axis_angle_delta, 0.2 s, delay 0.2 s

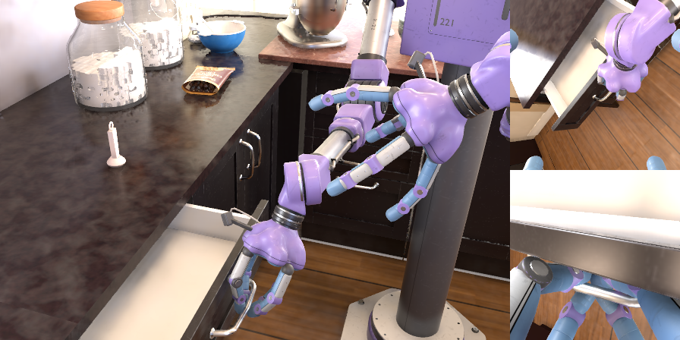R 814 -163 789, 54 -10 -83, -75 39 -53, 12, tips 0 -18 178, 8 -1 175, 0 13 176, -13 1 176. L 731 -5 1137, 16 -73 -67, -98 -16 -7, 195, tips 0 110 179, 110 0 179, 0 -110 179, -110 0 179. Camera 1448 278 1555, -71 -48 -51, -56 83 0

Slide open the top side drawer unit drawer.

right position: 0.0 -0.2 0.4; rotation: 0.28 -0.49 0.83 0.6; gripper: 4.2; thumb: 0.0 -1.5 0.0; index: 3.2 0.1 0.3; middle: 0.0 1.5 0.3; ring: -1.6 -0.1 0.3
left position: 0.0 -0.1 0.0
